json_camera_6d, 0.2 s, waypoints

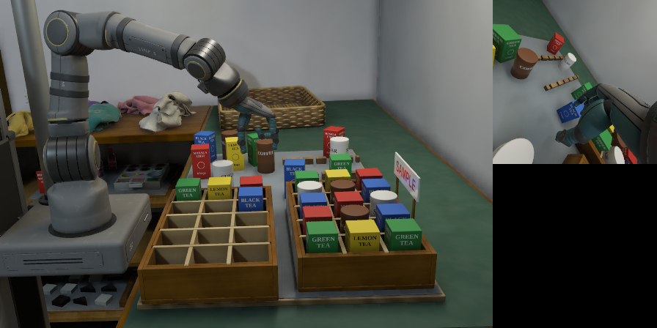R 27 -37 1055, 4 95 31, 96 -12 25, 36, tips 12 6 104, 12 73 105, 5 37 62. Base. Camera 415, -4 -95 -31
{"arm": {"position": [0.027, -0.037, 1.055], "rotation": [-0.277, -0.285, 0.918, 0.960, -0.123, 0.252], "gripper": 0.036, "thumb": [0.012, 0.006, 0.104], "index": [0.012, 0.073, 0.105], "middle": [0.005, 0.037, 0.062]}, "base": [0.000, 0.000, 0.000]}

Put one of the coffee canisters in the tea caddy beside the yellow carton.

{"arm": {"position": [0.032, -0.056, 1.117], "rotation": [-0.376, -0.269, 0.887, 0.926, -0.152, 0.346], "gripper": 0.037, "thumb": [0.012, 0.005, 0.104], "index": [0.012, 0.073, 0.105], "middle": [0.005, 0.037, 0.062]}, "base": [0.000, 0.000, 0.000]}
